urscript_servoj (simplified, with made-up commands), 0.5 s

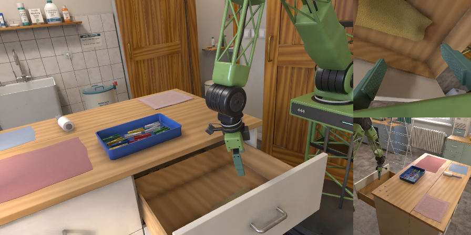R joints -5 41 121 0 33 49, 665 54 835, -26 -2 -97, -67 -72 19, 102. Torso joints 618. Base. Camera 1146 568 1284, -42 -83 -37, -87 48 -10
servoj([-0.0869, 0.7099, 2.1188, 0.0084, 0.5774, 0.8503])
rq_move(6)
set_torso([0.618])
set_base([0.000, 0.000, 0.0000])

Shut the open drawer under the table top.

servoj([-0.1104, 0.7015, 2.0135, 0.1098, 0.6804, 1.1219])
